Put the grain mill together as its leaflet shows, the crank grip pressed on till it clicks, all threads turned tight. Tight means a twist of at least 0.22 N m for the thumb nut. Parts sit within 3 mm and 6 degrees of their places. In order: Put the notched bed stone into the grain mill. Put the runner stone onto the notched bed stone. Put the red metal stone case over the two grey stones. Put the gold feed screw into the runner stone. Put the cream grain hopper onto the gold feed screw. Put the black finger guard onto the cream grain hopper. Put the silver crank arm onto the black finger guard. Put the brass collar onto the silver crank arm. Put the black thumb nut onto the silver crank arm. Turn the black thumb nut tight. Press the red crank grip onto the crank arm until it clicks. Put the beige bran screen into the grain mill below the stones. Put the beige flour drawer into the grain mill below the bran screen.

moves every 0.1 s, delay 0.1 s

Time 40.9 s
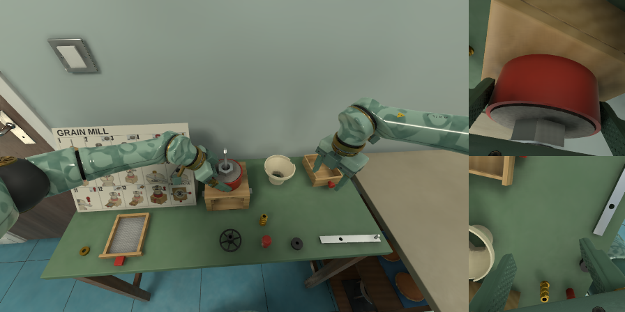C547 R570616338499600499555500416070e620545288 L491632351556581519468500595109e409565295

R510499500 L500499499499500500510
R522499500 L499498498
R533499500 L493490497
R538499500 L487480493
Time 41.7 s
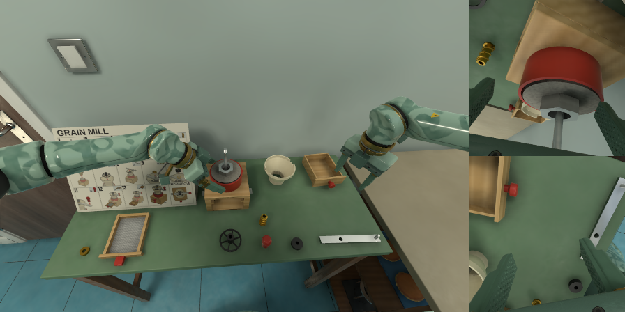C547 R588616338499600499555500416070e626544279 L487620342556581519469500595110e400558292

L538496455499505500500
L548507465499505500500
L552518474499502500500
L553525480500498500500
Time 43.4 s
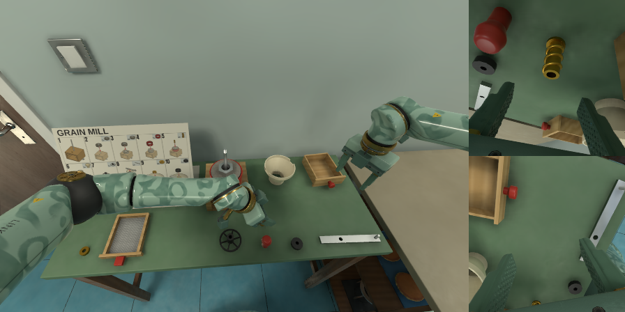C547 R588616338499600499555500416070e626543279 L526642323556581519468500595059e428577296

L499516499
L500508499
hold
L500500500
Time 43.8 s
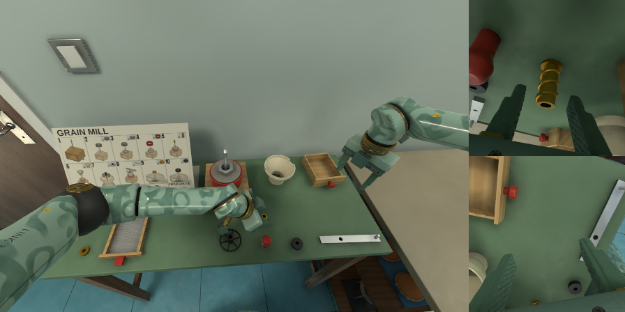C547 R588616338499600499555500416070e626543279 L525650322556581519468500595046e430581293

hold
L499499500500500500460
L500499499500500500460
L500499499500500500472
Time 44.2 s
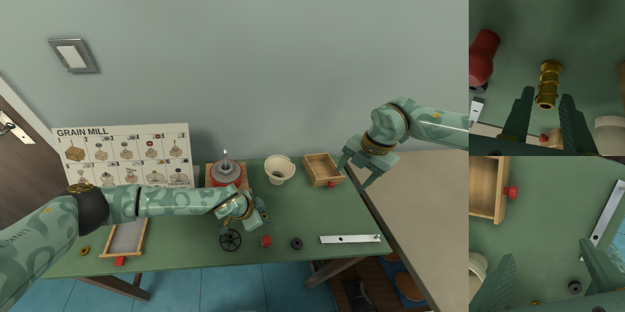C547 R588616338499600499555500416070e626543279 L525650322556581519468500595021e430581293

hold
L500500500
hold
L500497500
L499485500e497489506
L498470502
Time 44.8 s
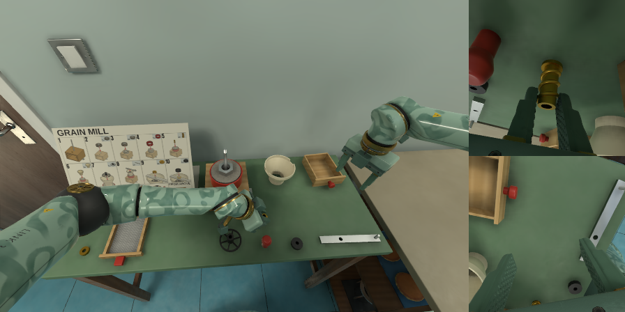C547 R588616338499600499555500416070e626543279 L526650322556581519468500595021e430581293

L491455507
L483445512
L477439516
L475438518499501501500
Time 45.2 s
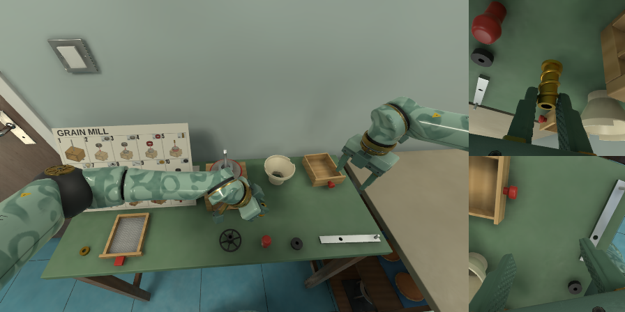C547 R588616338499600499555500416070e626544279 L522633325556580519467500595021e423570298

L475439519
L475438519
L476439519500500500500
L477442518
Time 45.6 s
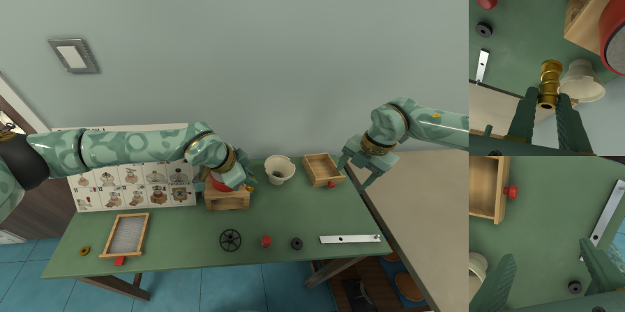C547 R588616338499600499555500416070e626544279 L512608333556581519468500595021e413554300

L482454514
L487467510
L493483505
hold
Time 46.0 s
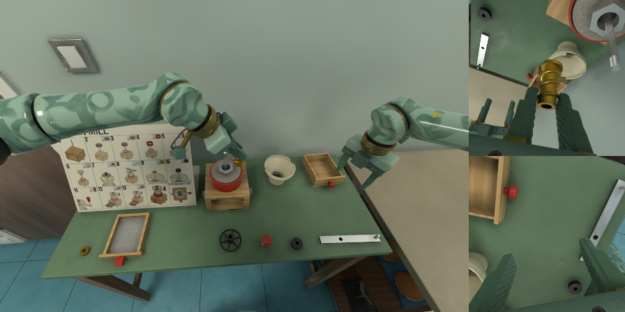C547 R588616338499600499555500416070e626544279 L504589339556581519468500595021e408543299

L500499500
hold
L499499501
L494500508
L488500517
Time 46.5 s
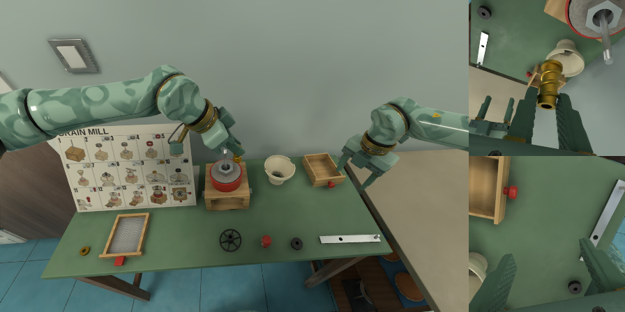C547 R588616338499600499555500416070e626544279 L503587340556581519468500595021e407542299

L484501523
L483501525
L485503523501500499500
L489504517
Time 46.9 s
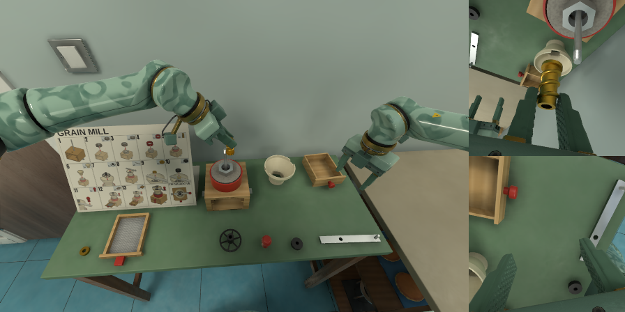C547 R588616338499600499555500416070e626544279 L497588348556581518468500595021e407543299

L494503509
hold
hold
hold
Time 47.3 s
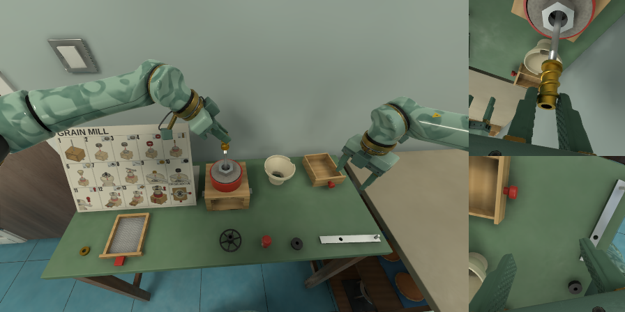C547 R588616338499600499555500416070e626544279 L494589353556580519468500595021e406544299

L500500499
L500502498
L500503498499500500500
L500504499
L500504500
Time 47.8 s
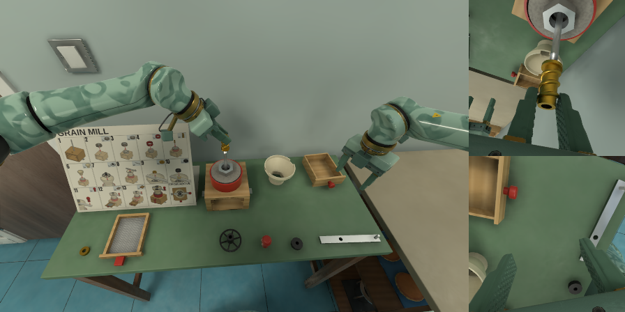C547 R588616338499600499555500416070e626544279 L494590353556581519468500595021e406544299

L500504499
L500502499
L500501499
hold
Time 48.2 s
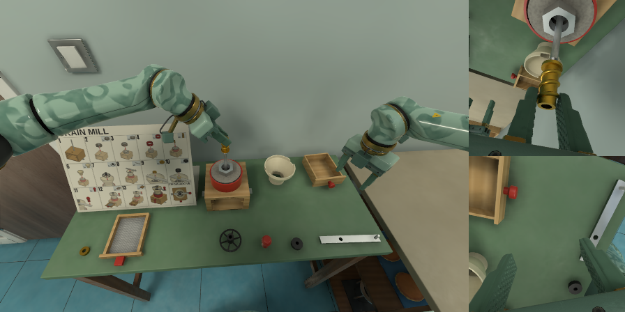C547 R588616338499600499555500416070e626544279 L494592353556581518468501595021e407545299

hold
hold
L500510499
L500521500
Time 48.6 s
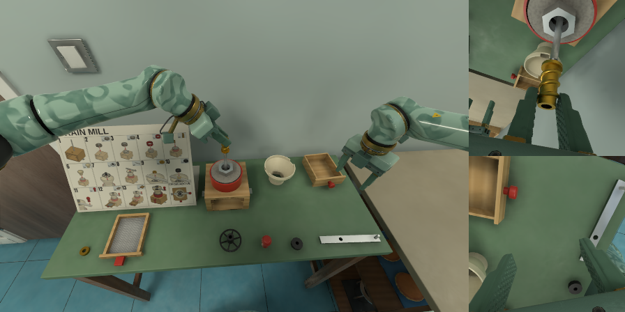C547 R588616338499600499555500416070e626544279 L494592353556581518468501595021e407545299

L500529500
L500530500
L500530499
L500530499
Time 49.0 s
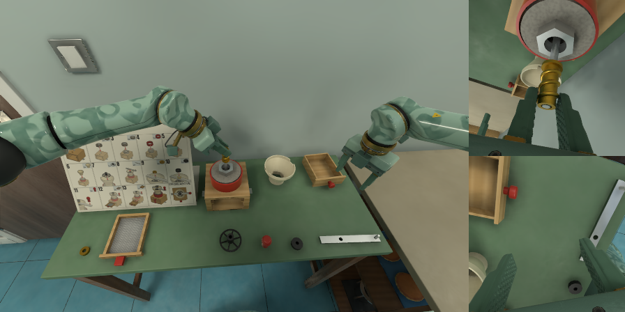C547 R588616338499600499555500416070e626544279 L494604353556581518468501595021e407551298

L500527500
L500523500
L501513500
hold
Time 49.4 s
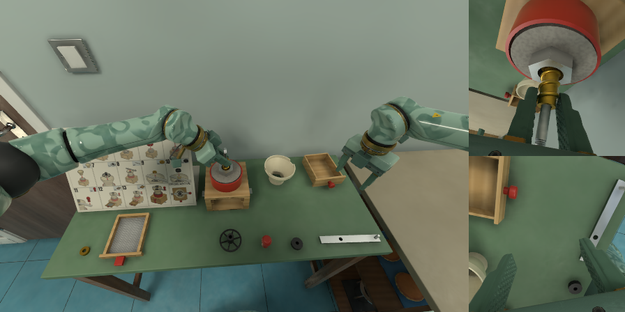C547 R588616338499600499555500416070e626544279 L494615353556581518468501595021e409558297

L500499500
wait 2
L500501500
L500503500
L501504500
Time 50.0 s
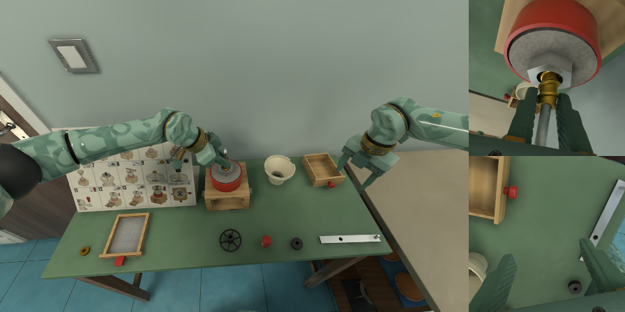C547 R588616338499600499555500416070e626544279 L494616353556581518468501595021e409558297

L501504500
L501504500
L501504500
hold
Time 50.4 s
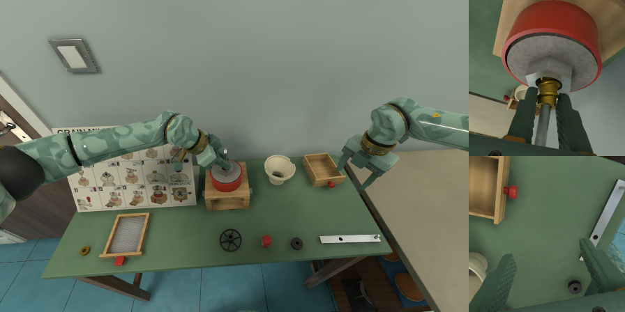C547 R588616338499600499555500416070e626544279 L494618353556581518468501595021e410559297

hold
L500500500
hold
hold
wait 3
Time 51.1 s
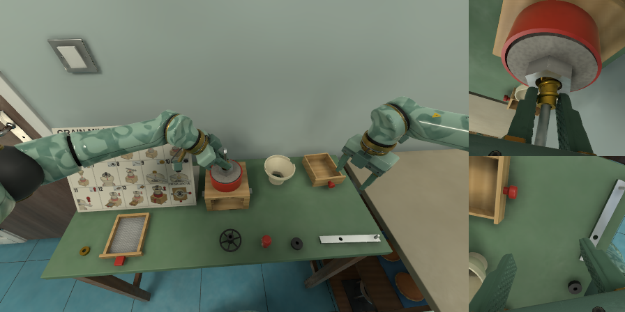C547 R588616338499600499555500416070e626544279 L494618353556581518468501595021e409559297

R487503507500499500460 L501500500500500500523
R473507515 L500498499
R457512524500498500500 L493489497
R447515529500498500500 L482480495
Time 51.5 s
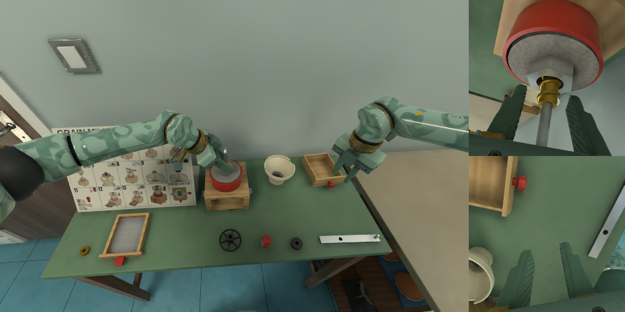C547 R581618342499600499555500417030e623545284 L494617352556581518468501595044e409559297

R441515530501497500500 L468477490
R443515529501497500500 L455482484
R455512523 L445493481500500500500
R468508516501499500500 L440503480
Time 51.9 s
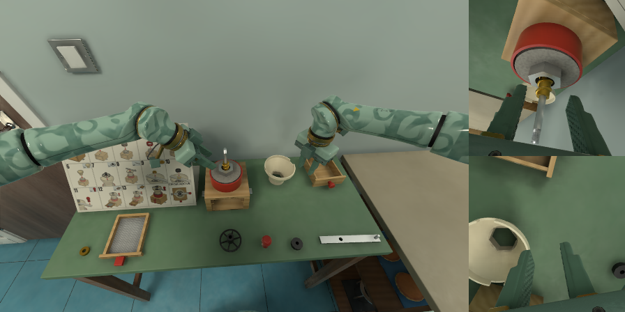C547 R558624355500600499559500419030e605550300 L480609348556581519468500595044e398555292

R484504508 L438508478
R495501503 L438508478
L438508478
L438508479
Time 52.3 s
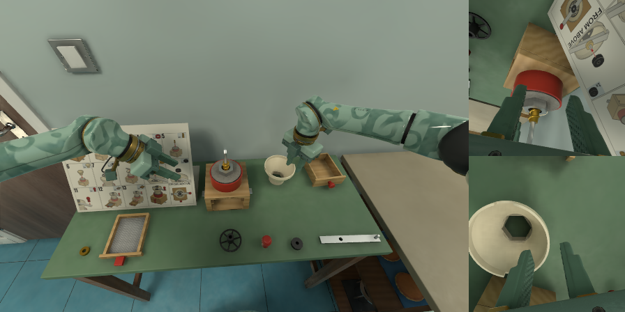C547 R552626358500600500559500419030e597552305 L454612339556581519468500595044e380554276

L439509480500500500500
L444508481
L456506485
L470504490
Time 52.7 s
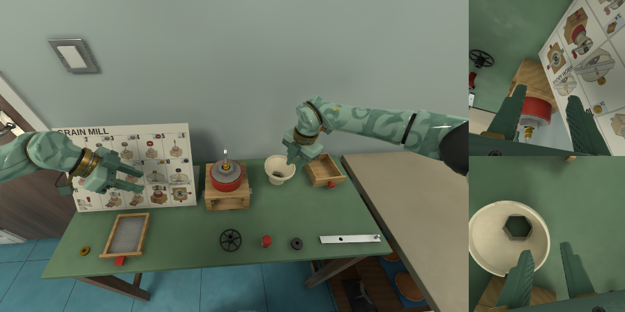C547 R552626358500600500559500419030e597552305 L430615331556581520468499595044e370552259

L484502495
hold
hold
hold
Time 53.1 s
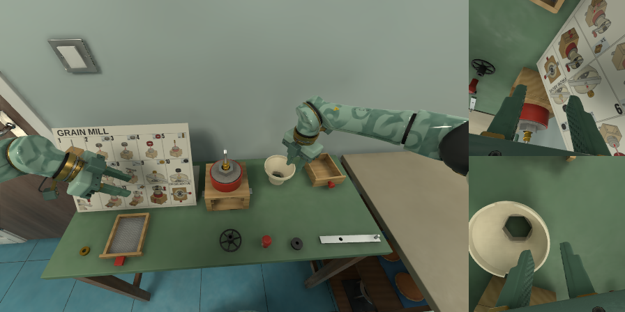C547 R552626358500600500559500419030e597552304 L424616329556581519468500595044e367551254

hold
R501510500
R502520500500500499500
R502528499
R501528499
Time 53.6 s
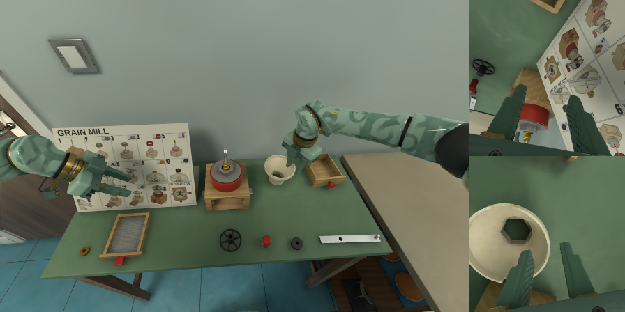C547 R552630358500600500559500419030e596554305 L424616329556581519468500595044e367551255

R500523499
R500516499
R500507500
R500502499
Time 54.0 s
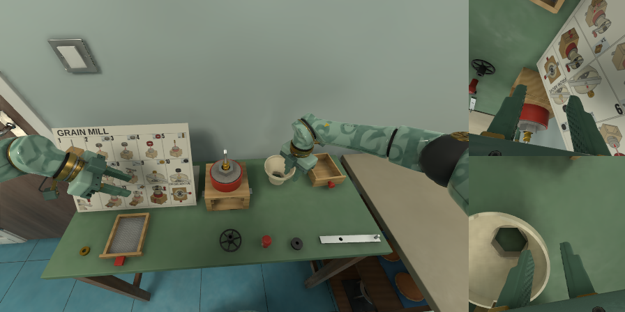C547 R553640358501600500559499419030e594560304 L424616329556581519468500595044e367551255

hold
hold
R500500500500500500470
hold
hold
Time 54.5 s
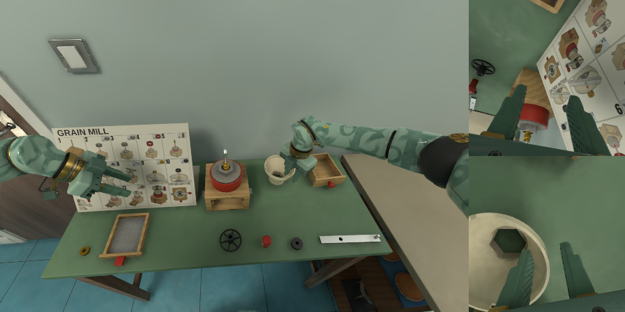C547 R553640358501600500559500419025e594560304 L424616329556581519468500595044e367551255

hold
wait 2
R500492499
R500480499
R495464499500501500500
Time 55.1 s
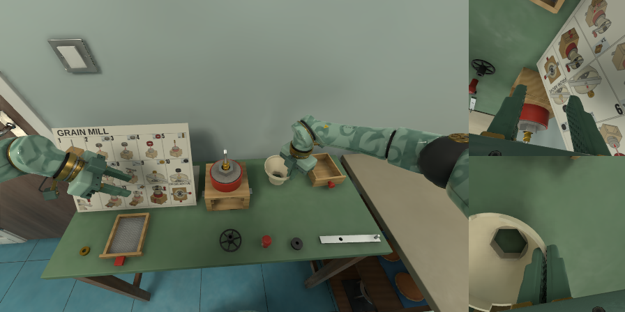C547 R553640358501600500559499419003e594560304 L424616329556581519468500595044e367551254

R486451496500503501500
R477444493500504501500
R472442491500505500500
R471443490500505500500
